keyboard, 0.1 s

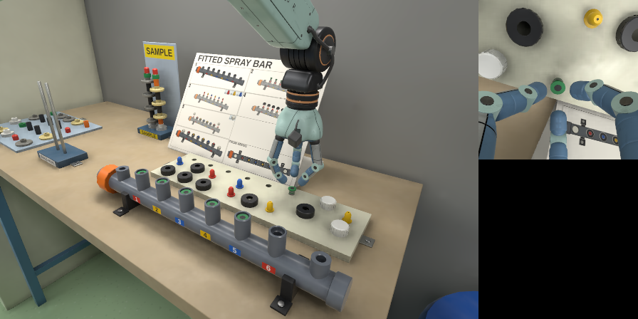R 117 294 537, -1 100 -1, -70 0 71, 28, tips 0 -22 147, 19 11 147, -19 11 147. Base. Camera 353, 0 43 90, 100 -1 0

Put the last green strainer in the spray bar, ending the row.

> f6
